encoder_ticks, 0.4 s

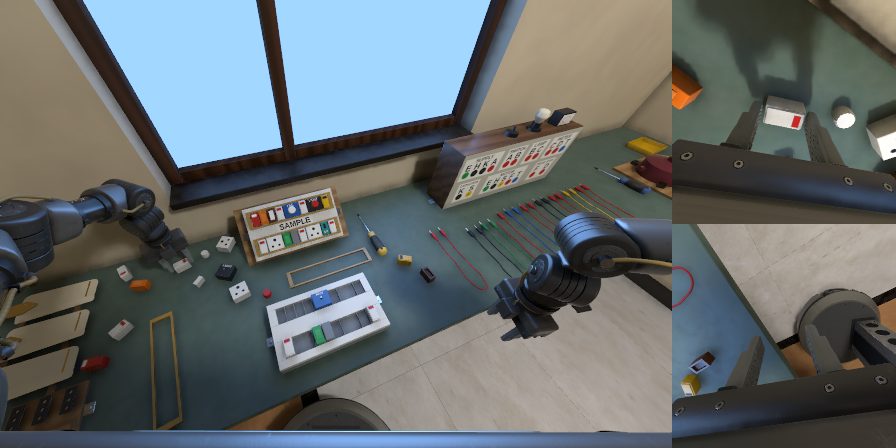R joints 95 63 -121 132 -68 -16 59, 342 -386 121, 0 0 -100, -99 -11 0, 50. L joints 77 43 -110 54 -61 9 -38, 567 506 29, 0 0 -100, 62 -79 0, 50. Torso joints 792. Base. Head 0 48. Camera 129 0 706, 67 0 -74, 0 -100 0
3125,2770,671,3549,1274,1866,2714,50,2926,2541,797,2657,1353,2151,1619,50,792,0,0,2048,2049,2594

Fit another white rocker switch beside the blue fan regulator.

3125,2770,671,3549,1274,1865,2714,50,2939,2554,806,2696,1338,2133,1642,39,792,0,0,2048,2048,2594
